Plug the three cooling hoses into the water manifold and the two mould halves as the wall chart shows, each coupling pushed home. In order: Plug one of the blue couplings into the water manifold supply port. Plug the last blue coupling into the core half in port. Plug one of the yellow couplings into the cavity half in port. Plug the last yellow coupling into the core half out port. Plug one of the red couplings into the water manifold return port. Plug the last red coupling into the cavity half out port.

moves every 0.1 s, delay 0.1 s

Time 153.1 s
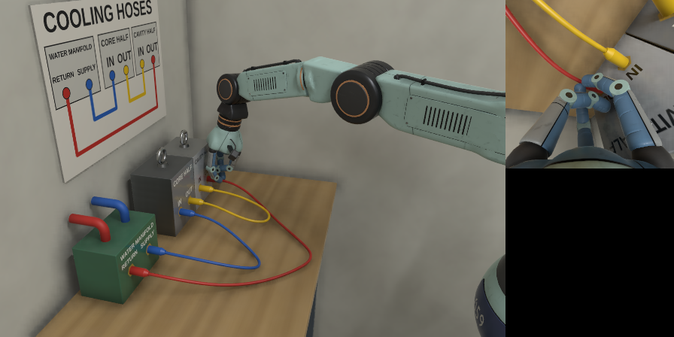C525 R474627510478597505406477524018t500523616i508490642m493487641e551553449

R494501500
hold
R495499500
R501499499
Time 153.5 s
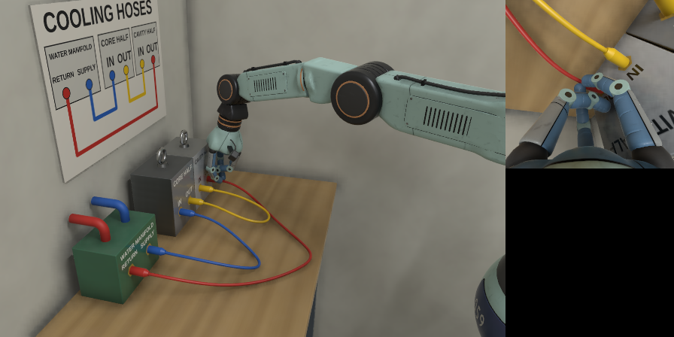C525 R474627510478597506406477524018t500523616i508490642m493487641e551553449

R508500497
R511501496
R511501497
R508501498t500500498i492505497
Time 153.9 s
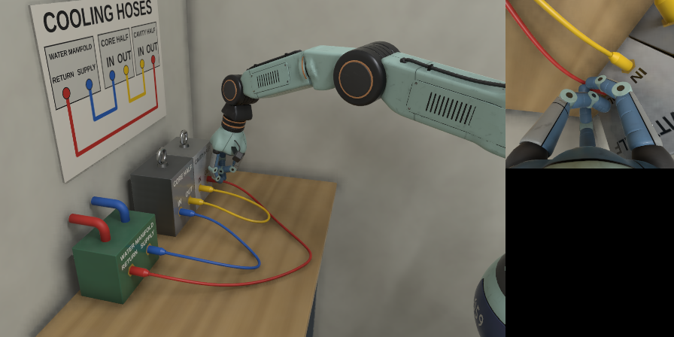C525 R478628509477597506406476524009t500523616i506501644m493497645e553541448

Ri489502495
Rt500500499i485499492m513496493
Rt500500501i481495489
Ri496502496m496504500
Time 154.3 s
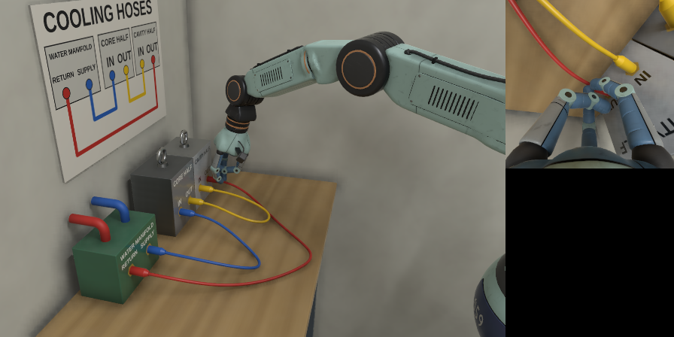C525 R479628509476597506406476524010t500523614i507505646m493502646e553540448

Rt500500502i507508499m492507500
Rt500500501i508507499m493509499
Rt500500498i509506499m493508499
Ri513505501m489507501
